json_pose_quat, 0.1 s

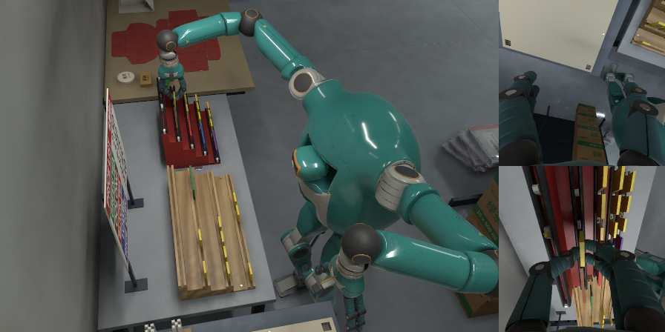R 394 -562 1007, -1 0 -100, -97 25 1, 0, tips 0 -9 145, 12 9 146, -12 8 147. L 332 407 1155, 1 0 -100, 0 -100 0, 126, tips 0 75 145, 12 -74 147, -12 -74 147. Base. Camera 717 689 2083, -30 -58 -76, -90 42 4
{"right": {"position": [0.394, -0.562, 1.007], "rotation": [0.003, 0.612, -0.791, -0.003], "gripper": 0.000, "thumb": [0.000, -0.009, 0.145], "index": [0.012, 0.009, 0.146], "middle": [-0.012, 0.008, 0.147]}, "left": {"position": [0.332, 0.407, 1.155], "rotation": [0.000, 1.000, 0.000, 0.003], "gripper": 0.126, "thumb": [0.000, 0.075, 0.145], "index": [0.012, -0.074, 0.147], "middle": [-0.012, -0.074, 0.147]}, "base": [0.000, 0.000, 0.000]}

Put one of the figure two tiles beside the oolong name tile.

{"right": {"position": [0.396, -0.563, 1.004], "rotation": [0.003, 0.619, -0.786, -0.003], "thumb": [0.000, 0.008, 0.136], "index": [0.012, -0.003, 0.141], "middle": [-0.012, -0.005, 0.140]}}
